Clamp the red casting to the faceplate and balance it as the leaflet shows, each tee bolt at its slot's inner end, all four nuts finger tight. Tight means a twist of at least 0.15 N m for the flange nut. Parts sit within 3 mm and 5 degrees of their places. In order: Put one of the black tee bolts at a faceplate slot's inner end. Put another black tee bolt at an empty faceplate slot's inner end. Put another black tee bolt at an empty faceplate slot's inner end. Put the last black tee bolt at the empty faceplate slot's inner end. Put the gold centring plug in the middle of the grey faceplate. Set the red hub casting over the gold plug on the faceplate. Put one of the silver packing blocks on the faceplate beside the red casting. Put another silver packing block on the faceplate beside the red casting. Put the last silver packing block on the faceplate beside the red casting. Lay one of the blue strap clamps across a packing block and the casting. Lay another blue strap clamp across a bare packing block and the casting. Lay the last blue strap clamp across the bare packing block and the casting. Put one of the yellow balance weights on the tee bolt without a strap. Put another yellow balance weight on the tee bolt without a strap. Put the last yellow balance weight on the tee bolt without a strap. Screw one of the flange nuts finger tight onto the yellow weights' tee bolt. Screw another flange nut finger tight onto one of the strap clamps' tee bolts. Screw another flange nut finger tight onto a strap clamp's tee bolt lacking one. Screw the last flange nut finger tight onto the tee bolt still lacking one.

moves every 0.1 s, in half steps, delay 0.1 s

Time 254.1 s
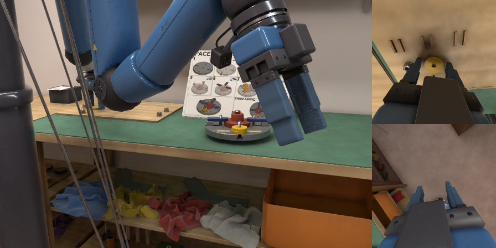C516 R534532350533589469432500427057e467525413 L395583628500600500580500440062e407516550

L500500500500500500460
L500500500500500500460
L500500500500500500460
L500500500500500500490
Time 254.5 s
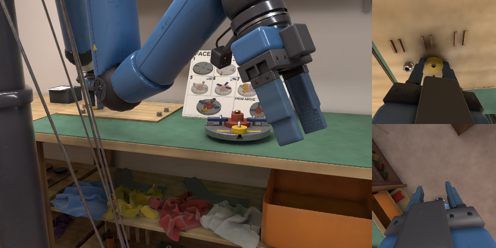C516 R534532350533589469432500427057e467525413 L395583628500600500580500440047e407516550

L500500500500500500490
L500500500500500500490
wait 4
L503484497
L510468492500502500500
L530462476500510500500
L549464459500518500500
L562472447500522500500
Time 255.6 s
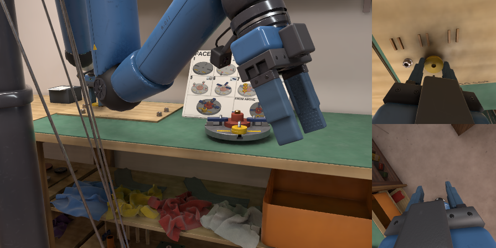C516 R534531350534589469432500427057e467525413 L400576625500600500577500436047e409519543

L571482440500524500500
L583486431500528500500
L591484424499532498500
L596484420497534499500
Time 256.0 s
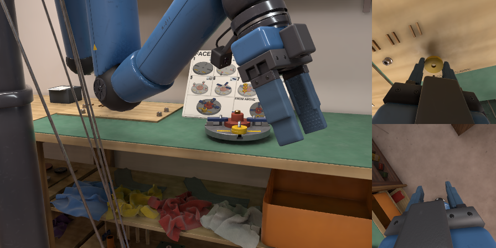C516 R534532350533589469432500427057e467525413 L417572610499600501562501422047e414523529

L599484417497534499500
L601482416499534498500
L601482416499534498500
L601484416497536499500
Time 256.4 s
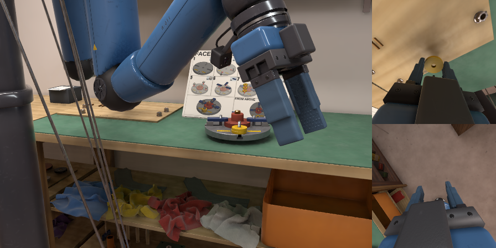C516 R534532350533589469432500427057e467525413 L439568592500600501540501408047e415525516

L601486416499536498500
L601486416499534498500
L603488415499534498500
L603488415499536498500
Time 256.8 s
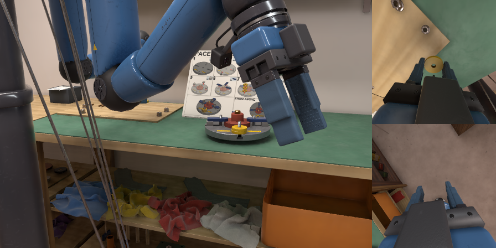C516 R534532350533589469432500427057e467525413 L461565573500600501514501401047e414525511

L603488415499536498500
L604488417499536498500
L603488415497536499500
L603490415497534499500
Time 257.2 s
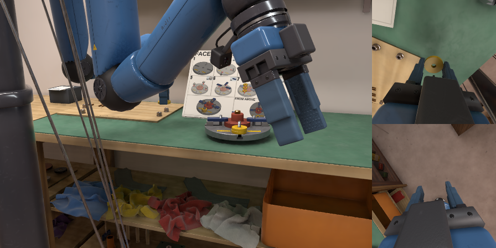C516 R534532350533589469432500427057e467525413 L483562555500600501487501401047e419525513

L605490414499534498500
L605490414499536498500
L605490414497536499500
L605492414498534501500
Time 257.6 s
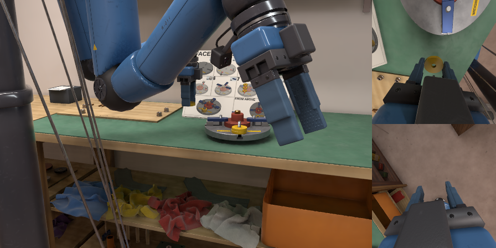C516 R534532350533589469432500427057e467525413 L506560536500600501461501408047e433523515

L604492417500534500500
L601492420499534498500
L595494422497532499500
L580500434499528498500
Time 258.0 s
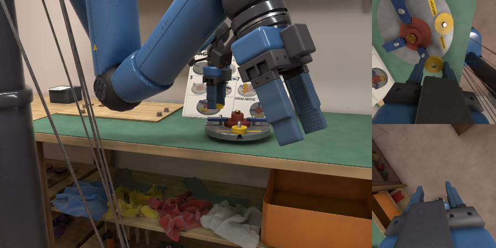C516 R534532350533589469432500427057e467525413 L527559518500600500439500421047e452516512

L563510447499522498500
L540520468500514500500
L519524487
L508518497
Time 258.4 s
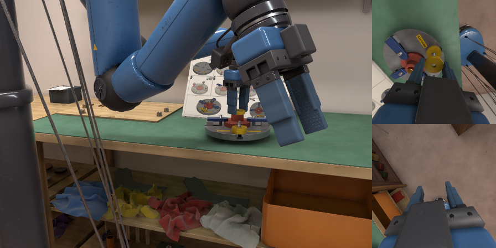C516 R534532350533589469432500427057e467525413 L539563508499600501428500431047e460512509

L502508499499500498500
hold
hold
hold
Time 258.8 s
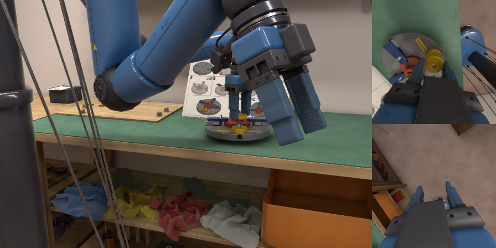C516 R534532350533589469432500427057e467525413 L539564508500600500428500431047e460512509

L502506499
L502512499
L500512500
L500510500
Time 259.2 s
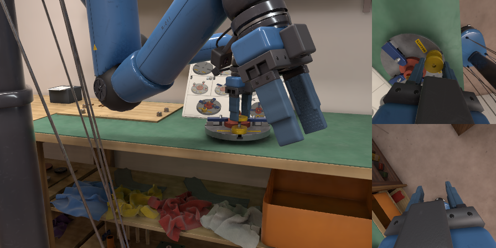C516 R534532350533589469432500427057e467525413 L540567507500600500428500431047e460512509

L500510500
L500508500
hold
hold
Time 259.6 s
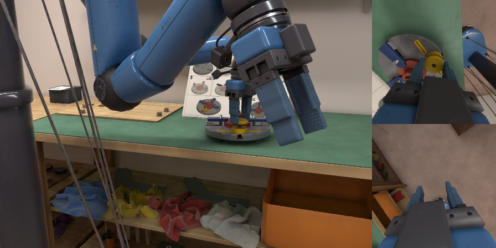C516 R534532350533589469432500427057e467525413 L540568507500600500428500431047e460512509

hold
L500506500
L500514500
L500516500
L500514500
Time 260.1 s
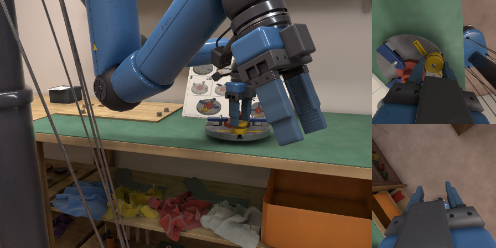C516 R534532350533589469432500427057e467525413 L540571507500600500428500431047e460512509

hold
hold
hold
L498500501500500500514
L498500501500500500510
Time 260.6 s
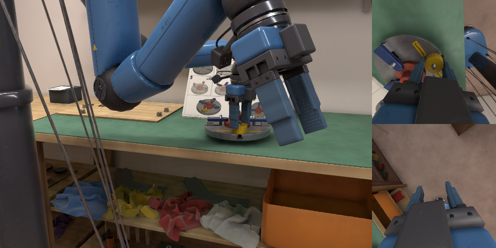C516 R534532350533589469432500427057e467525413 L540572507500600500428500431047e460512509

hold
L500500500
hold
hold
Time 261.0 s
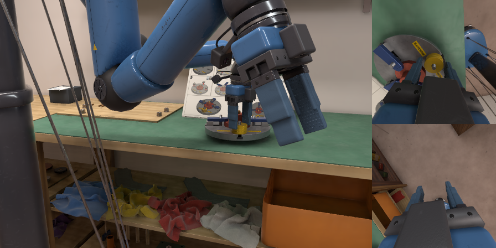C516 R534532350533589469432500427057e467525413 L540572508500600500428500431057e460512509

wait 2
L500484500
L498464501500500500476
L489446506500496500500
L477438513500492500500
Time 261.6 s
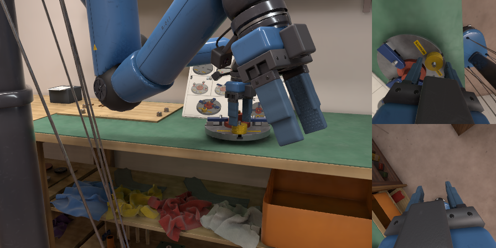C516 R534532350533589469432500427057e467525413 L539567508500600500428500430057e459512509

L458456526500484500500
L440482539500476500500
L426500549500470500500
L418504554500466500500
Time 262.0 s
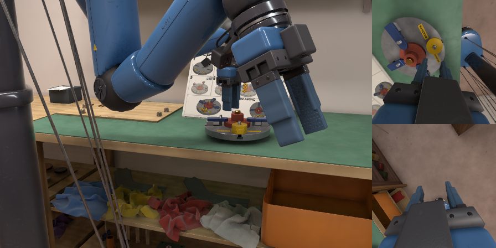C516 R534532350533589469432500427057e467525413 L529559514501600500439501421033e448518512

L407504560500464500500
L398506565500460500500
L391506570500456500500
L388506571500454500500
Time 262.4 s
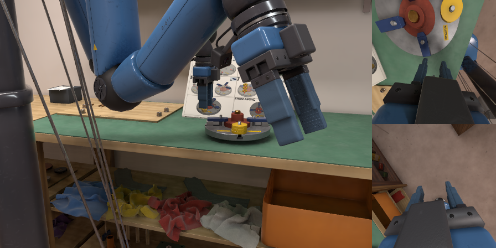C516 R534532350533589469432500427057e467525413 L508560528502600500465501406033e429524513

L390508571500454500500
L390508572501456502500
L388510573501456502500
L390510572501456502500
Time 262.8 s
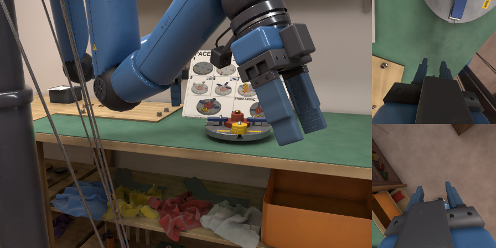C516 R534532350534589469432500427057e467525413 L483562544502600500499500400033e411525509

L390510572501454504500
L390512572500454504500
L390512572499456503500
L390514572501456502500
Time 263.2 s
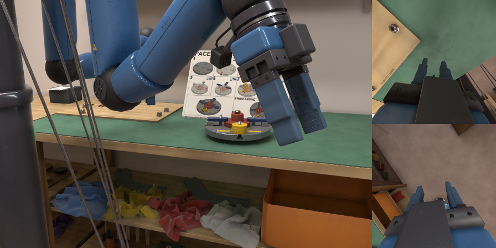C516 R534532350534589469432500427057e467525413 L459564560501600499533499406033e406525502

L388514573501456504500
L388516573501456504500
L388516573501454502500
L389516575501454502500
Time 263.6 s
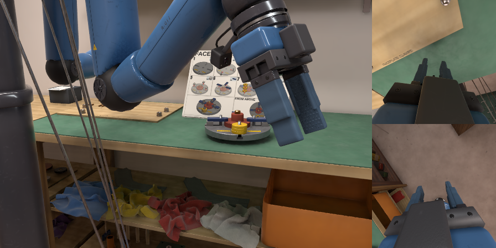C516 R534532350533589469432500427057e467525413 L435567575501600499563499422033e410525503

L389516575501456504500
L389516575501456504500
L388516573503456501500
L392516572503456501500
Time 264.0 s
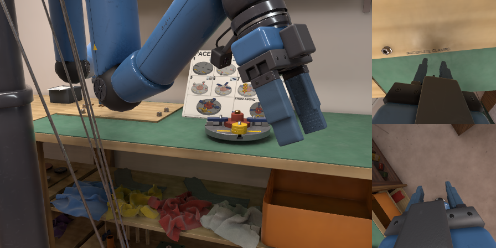C516 R534532350533589469432500427057e467525413 L410570591501600499585499448033e412525515

L404516563501462502500
L421512552501470502500
L439508542501476502500
L452506533501480502500
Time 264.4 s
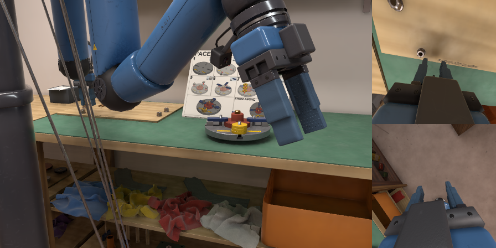C516 R534532350534589469432500427057e467525413 L391574604501600500596499473033e408523528

L475504518
L491500505501498502500
hold
hold
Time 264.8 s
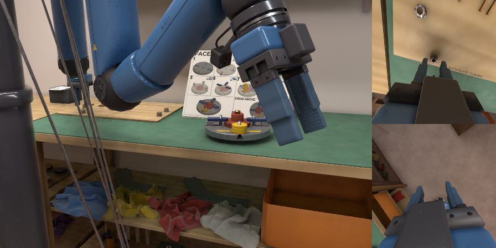C516 R534532350533589469432500427057e467525413 L386574607500600500598500479033e407523530

hold
hold
L501506502
L501514502
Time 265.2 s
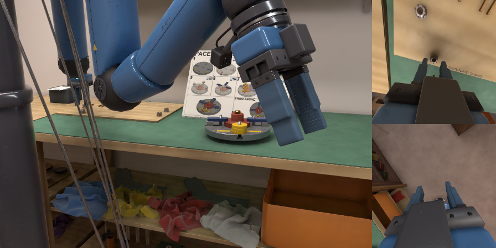C516 R534532350533589469432500427057e467525413 L386575607500600500598500479033e407523530

L500524500
L502530499500502500500
L502524499
L500516500
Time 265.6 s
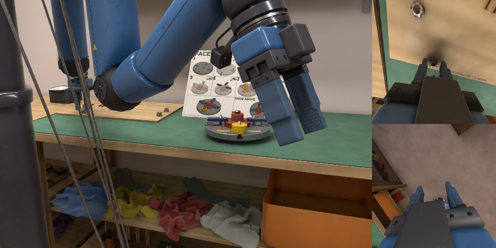C516 R534532350533589469432500427057e467525413 L386580607500600500598500478033e407523530

hold
hold
L499500498500500500467
hold
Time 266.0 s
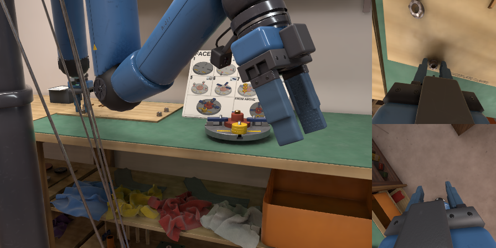C516 R534532350533589469432500427057e467525413 L386581607500600500598500478033e407523530

L500500500
hold
hold
hold
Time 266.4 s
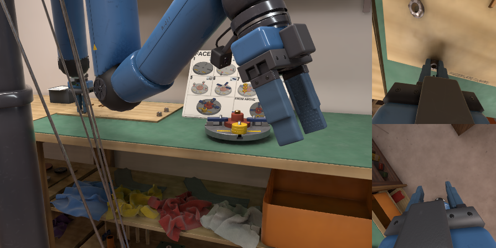C516 R534532350533589469432500427057e467525413 L386582607500600500598500478018e407523530

hold
hold
L504482499
L511466494500498500500
L530466478500492500500
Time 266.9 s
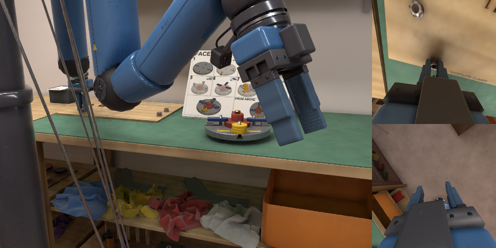C516 R534532350533589469432500427057e467525413 L387578607500600500598500479018e407523529

L553470464500486500500
L569476455500484500500
L579484449500482500500
L589488442499480498500
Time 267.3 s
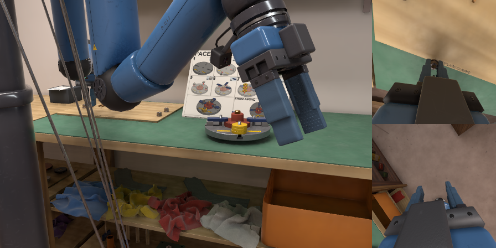C516 R534532350533589469432500427057e467525413 L402573597499600500600501491018e411525518

L600488435499476498500
L607486431499474498500
L610486429499474498500
L612486427499474498500
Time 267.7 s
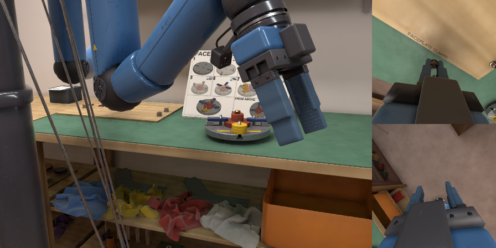C516 R534532350533589469432500427057e467525413 L425570582499600500600501510018e411525505

L612486427499474498500
L612488429499474498500
L612490429499474496500
L612490429499474496500
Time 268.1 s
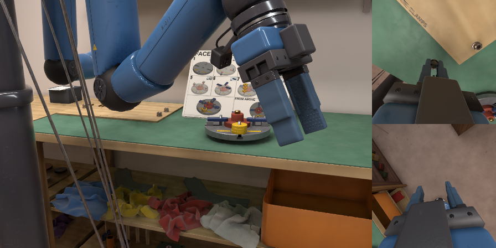C516 R534532350533589469432500427057e467525413 L449567566499600501596500529018e406524501

L612490429497474499500
L614490428497474499500
L614492428499474496500
L613492426499474496500
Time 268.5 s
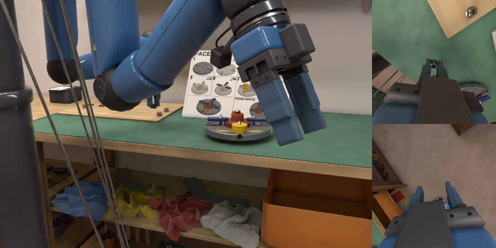C516 R534532350533589469432500427057e467525413 L474565550500600501588500548018e409525508

L614492428497474499500
L616492427497472499500
L616494427499472498500
L614496428499474498500
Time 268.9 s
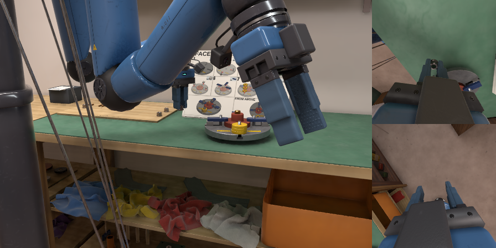C516 R534532350533589469432500427057e467525413 L499563534500600500576500565018e424524513

L614494428499474498500
L614494428499474498500
L612494429499474498500
L600496435499478498500
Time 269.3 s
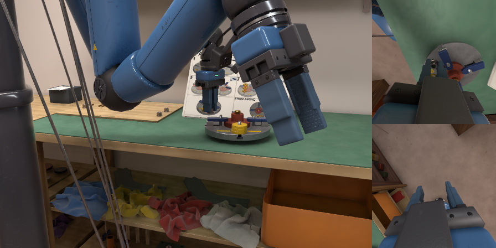C516 R534532350533589469432500427057e467525413 L523563518500600501562500578018e445519512

L585496447499482498500
L565496461499486498500
L545496473499488498500
L528498483
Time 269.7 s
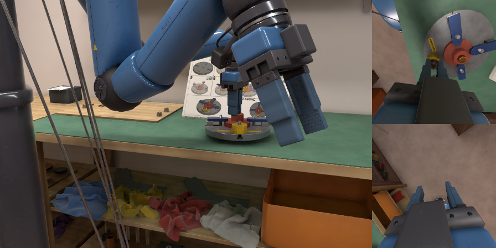C516 R534532350533589469432500427057e467525413 L538562508500600501552500585018e458513509

L512498493
hold
hold
L500504500
L500510500
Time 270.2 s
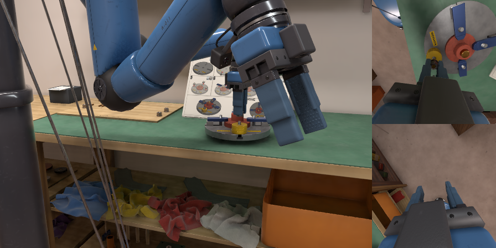C516 R534532350533589469432500427057e467525413 L539562508501600500552499585018e460512509

L500516500
L500520500
L500516500
L500512500
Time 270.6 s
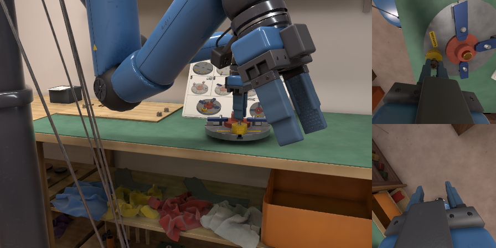C516 R534532350533589469432500427057e467525413 L540566508500600500552500585018e459512509

L500508500
L500506500
L500504500
hold
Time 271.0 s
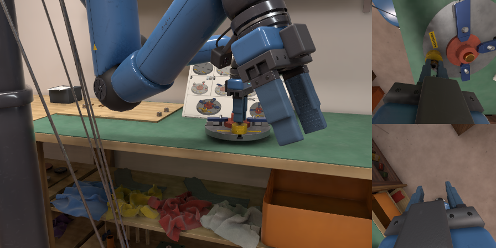C516 R534532350533589469432500427057e467525413 L539568508500600500552500585018e459512509

hold
L501500502500546500500
L501498502500594500500
L501498502500608500500
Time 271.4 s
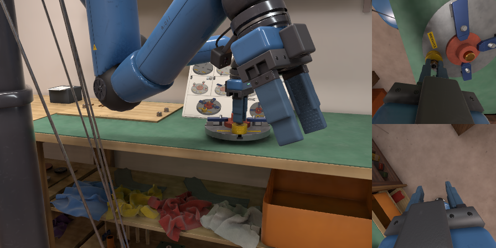C516 R534532350533589469432500427057e467525413 L539568508500600500571500570018e460512509

L501498502500610500500
L501498502500612500500
L501498502500610500500
L501498502502610499500
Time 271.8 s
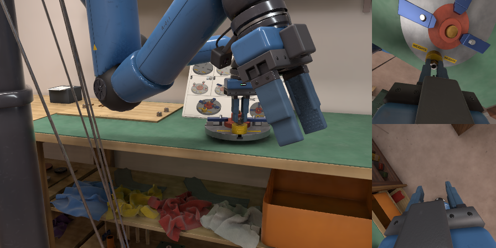C516 R534532350533589469432500427057e467525413 L539568508500600499600500493018e460512509

L500500500501612497500
L500500500501612497500
L501500502500610500500
L501500502500610500500
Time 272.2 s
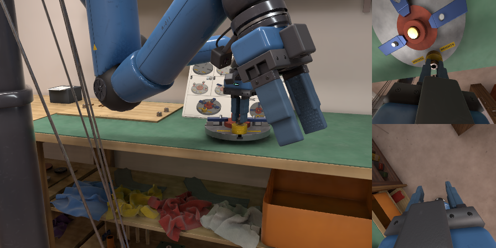C516 R534532350534589469432500427057e467525413 L539568508500600500560499420018e460512509

L501500502502610499500
L501500502502612499500
L501498502502612499500
L501498502502610499500
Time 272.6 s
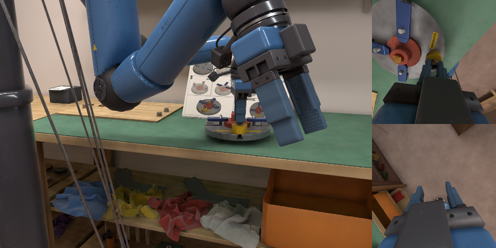C516 R534532350533589469432500427057e467525413 L540568507500600499480499402018e460512509

L501500502502610499500
L501500502501610497500
L501500502501612497500
L501500502502612499500
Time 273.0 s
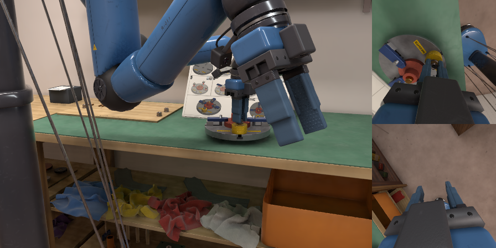C516 R534532350533589469432500427057e467525413 L539568507500600499413500450018e460512509

L501500502502610499500
L501500502500610500500
L501500502500610500500
L501498502501612497500
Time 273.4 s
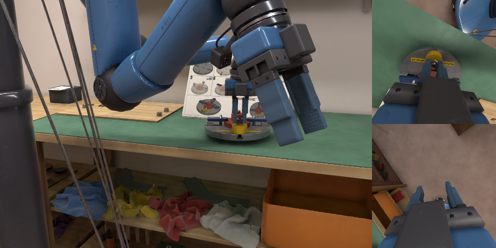C516 R534532350533589469432500427057e467525413 L539568507499600499405500532018e460512509

L501498502501612497500
L501498502502610499500
L503500501502602499500
L503500501501564497500
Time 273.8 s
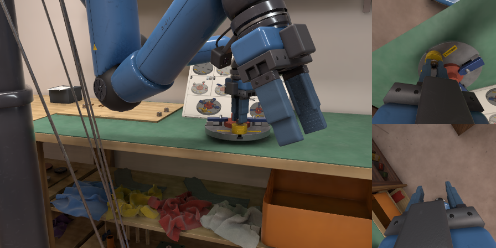C516 R534532350533589469432500427057e467525413 L539568508499600500461500592018e460512509

L501498502499522498500
hold
hold
L503500501502500499514
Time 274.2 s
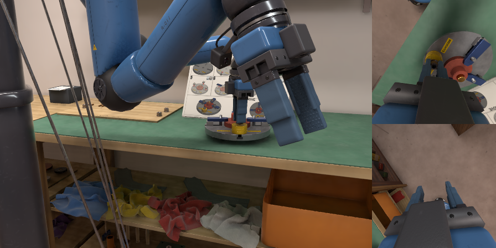C516 R534532350533589469432500427057e467525413 L539568508500600499479501598018e460512509

L503500501502500499509
hold
L500500500
L498500501500492500500
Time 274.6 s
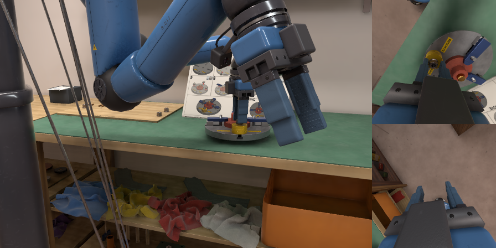C516 R534532350533589469432500427057e467525413 L540568508500600500479500598027e460512509

L497500499500452500500
L499498498500408500500
L500498500500390500500
L500500500500386500500
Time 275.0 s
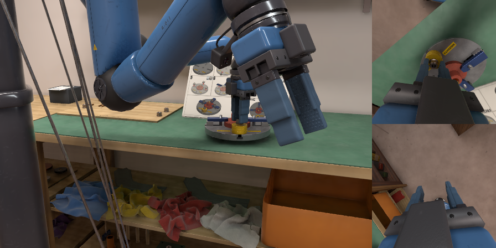C516 R534532350533589469432500427057e467525413 L540568508500600500437500578027e460512509

L500500500500386500500
L500500500500386500500
L498500501501386502500
L498500501501386502500
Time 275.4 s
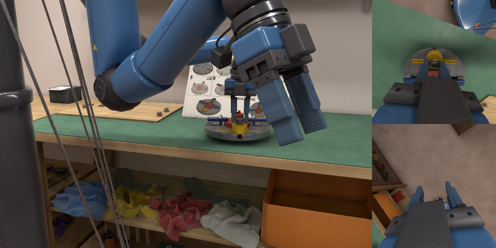C516 R534532350533589469432500427057e467525413 L540568508500600500400500501027e460512509

L500498500500386500500
L500498500500386500500
L500500500500388500500
L500500500500386500500
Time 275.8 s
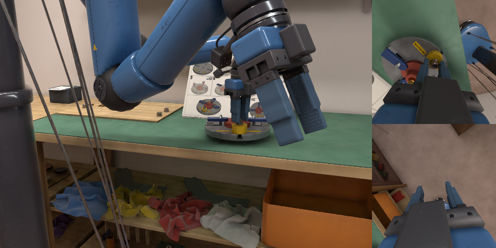C516 R534532350533589469432500427057e467525413 L540568508500600500434500425027e460512509

L500500500500386500500
L500500500500386500500
L500500500500386500500
L500498500500386500500
